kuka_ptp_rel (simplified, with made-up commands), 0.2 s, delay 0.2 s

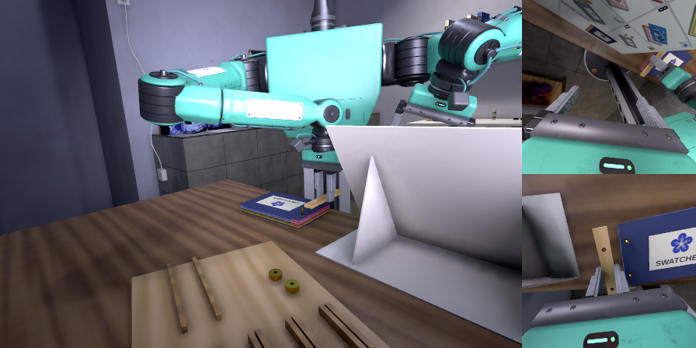R joints 81 12 -106 129 -108 82 149, 306 14 75, 1 0 -100, -50 -87 -1, 21. L joints 100 63 -104 132 118 -81 49, 343 218 206, -40 -23 -89, -20 -92 33, 110. Torso joints 595. Base. Camera 1034 52 312, -94 -27 -23, -26 96 -7

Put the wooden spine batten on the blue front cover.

R: PTP_REL {A1 -0.46, A2 1.25, A3 -0.87, A4 1.84, A5 -1.34, A6 0.00, A7 0.82}
R: GRIP(0.0)
L: PTP_REL {A1 0.01, A2 -0.05, A3 0.01, A4 0.02, A5 0.00, A6 0.01, A7 0.07}
